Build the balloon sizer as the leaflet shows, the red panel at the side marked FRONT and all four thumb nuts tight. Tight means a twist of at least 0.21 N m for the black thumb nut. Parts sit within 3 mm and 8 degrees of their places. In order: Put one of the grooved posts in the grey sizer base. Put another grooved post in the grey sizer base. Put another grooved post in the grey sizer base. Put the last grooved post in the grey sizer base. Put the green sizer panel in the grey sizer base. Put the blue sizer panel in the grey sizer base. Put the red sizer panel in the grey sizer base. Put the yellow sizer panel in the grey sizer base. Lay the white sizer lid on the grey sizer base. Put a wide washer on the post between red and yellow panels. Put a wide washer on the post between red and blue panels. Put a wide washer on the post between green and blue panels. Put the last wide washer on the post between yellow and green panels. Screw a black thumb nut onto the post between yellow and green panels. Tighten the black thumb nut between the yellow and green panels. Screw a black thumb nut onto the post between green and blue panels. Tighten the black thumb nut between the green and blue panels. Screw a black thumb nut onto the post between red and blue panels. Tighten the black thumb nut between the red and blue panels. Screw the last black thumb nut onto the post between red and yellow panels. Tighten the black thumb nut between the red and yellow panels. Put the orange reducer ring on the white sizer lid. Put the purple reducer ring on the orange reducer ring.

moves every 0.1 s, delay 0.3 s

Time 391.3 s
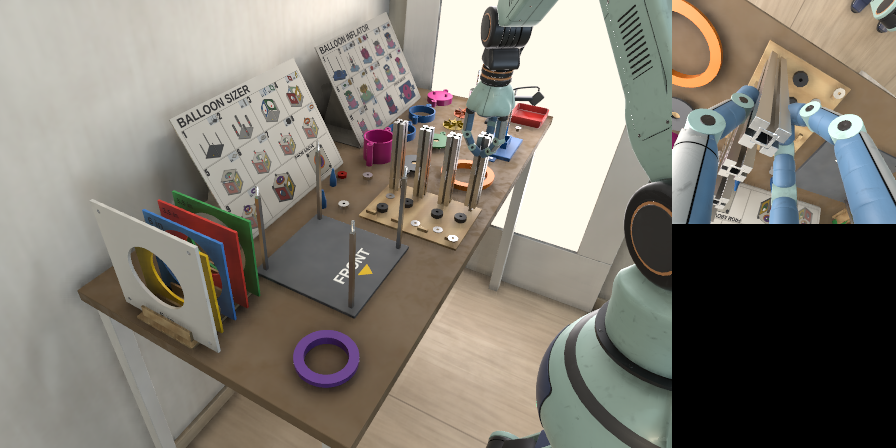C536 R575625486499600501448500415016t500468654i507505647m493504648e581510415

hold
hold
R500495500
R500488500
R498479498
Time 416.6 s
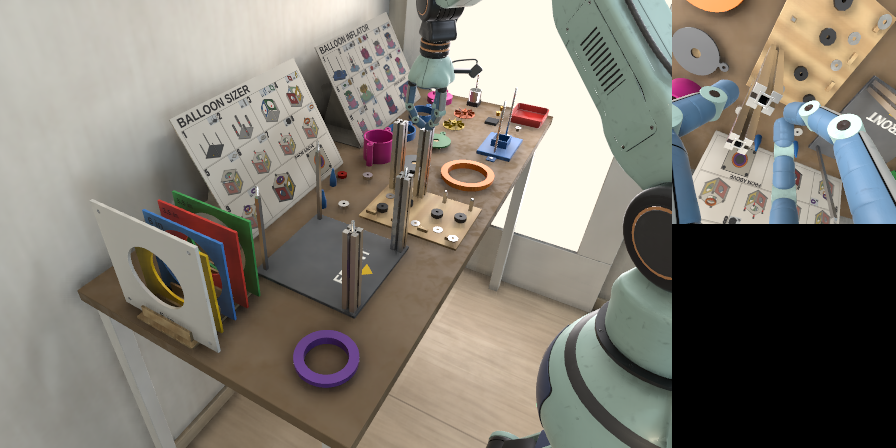C536 R547619501499600501448501415028t500451647i507504647m492504647e570522424

R500518501
R501513501
R501507501
R501502502
hold
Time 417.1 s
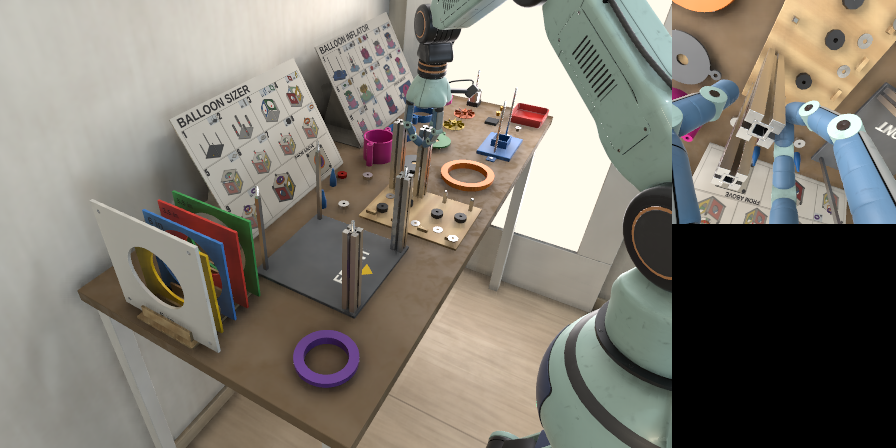C536 R547630502499600500447500415028t500451647i507504647m493504647e569528428

hold
R500500500
hold
Rt500511500
Rt500511503
Rt500507504
Rt500507504
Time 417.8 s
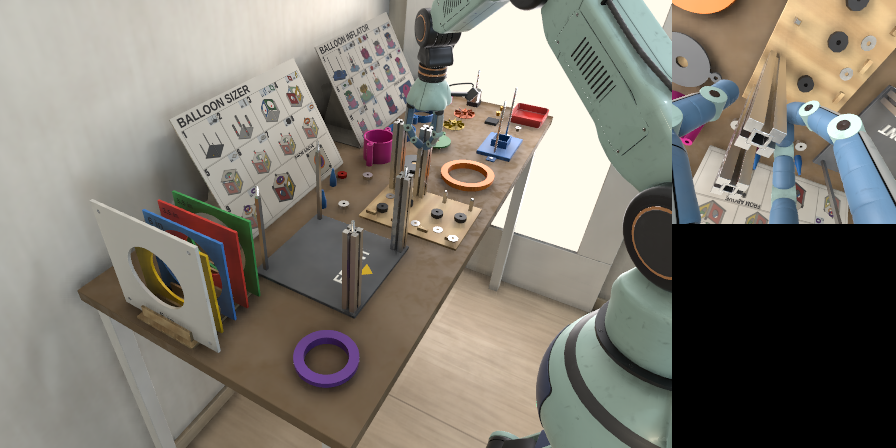C536 R547631502499600500447500415027t500452647i507504647m493504647e569529428

Rt500511502
Rt500514500
Rt500517498
Rt500519496i499498499m501498499
Rt500522494i499494498m501495498
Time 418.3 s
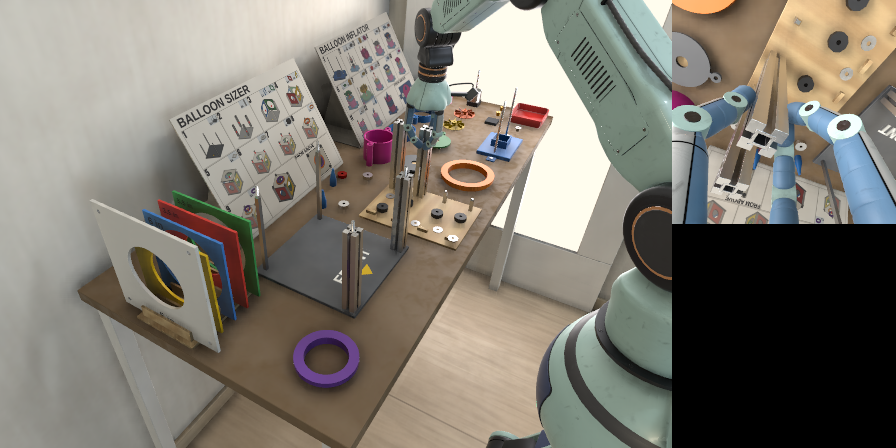C536 R547631502499600500447500415018t500467652i507506647m493505647e569529428

Rt500524491i498490496m502491497
Rt500525490i497485494m502486496
Rt500525490i495484493m503485495
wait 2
R500495499
R499488499
R497477499
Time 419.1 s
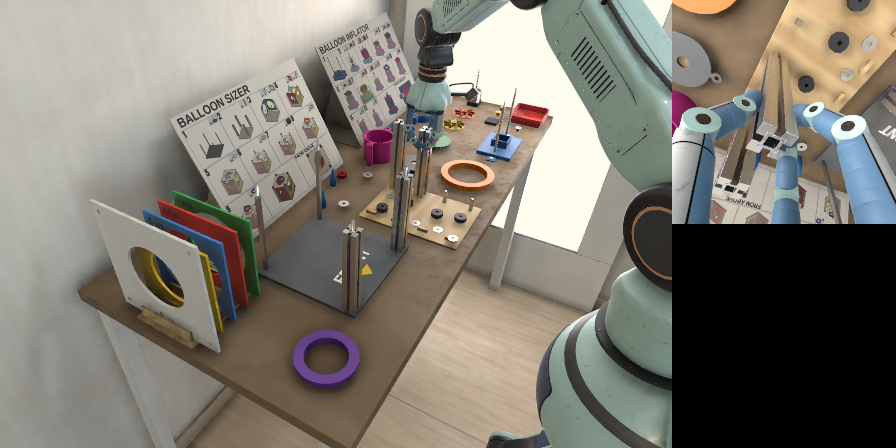C536 R547631502499600501448500415017t500473651i508508647m493508647e569529428

R495468498500500500500
R489460495
R482456492
R477456491500499499500
R473458490501499499500
